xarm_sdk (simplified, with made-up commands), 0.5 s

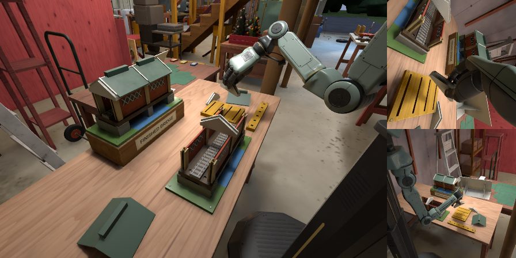R 429 341 184, 39 27 -88, -57 82 0, 13, tips 20 40 149, 31 73 150, 8 72 150, -13 52 67. Base. Camera -385 478 508, 81 4 -59, 6 -100 2
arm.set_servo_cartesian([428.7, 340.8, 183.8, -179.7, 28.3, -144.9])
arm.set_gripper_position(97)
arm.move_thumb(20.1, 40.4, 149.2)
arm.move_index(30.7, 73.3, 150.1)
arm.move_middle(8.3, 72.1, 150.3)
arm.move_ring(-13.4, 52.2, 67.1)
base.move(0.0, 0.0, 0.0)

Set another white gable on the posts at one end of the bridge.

arm.set_servo_cartesian([309.8, 344.8, 218.7, -180.2, 28.1, -128.2])
arm.set_gripper_position(0)
arm.move_thumb(20.6, 53.4, 145.6)
arm.move_index(30.1, 68.9, 148.2)
arm.move_middle(7.3, 64.5, 146.6)
arm.move_ring(-13.4, 52.2, 67.2)
base.move(0.1, 0.0, 0.0)
